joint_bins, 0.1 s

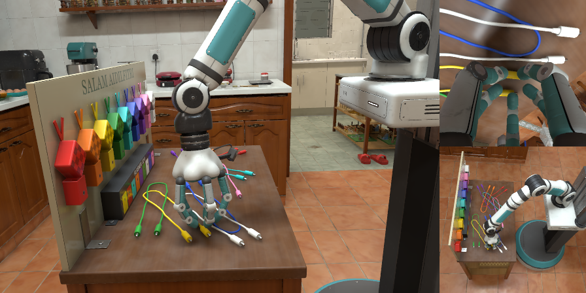R joints -24 49 94 14 37 -64, 563 267 838, -6 14 -99, 23 97 12, 32, tips 0 -25 147, 23 -8 146, 14 19 146, -14 19 146, -23 -8 146. Torso joints 722. Base. Camera 515 908 1184, 1 -96 -28, -100 0 -4

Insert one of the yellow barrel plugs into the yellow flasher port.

128 130 128 129 126 127 52 128 128 128 128 128 128 128 128 128 128 128 128 128 128 128 128 128 128 128
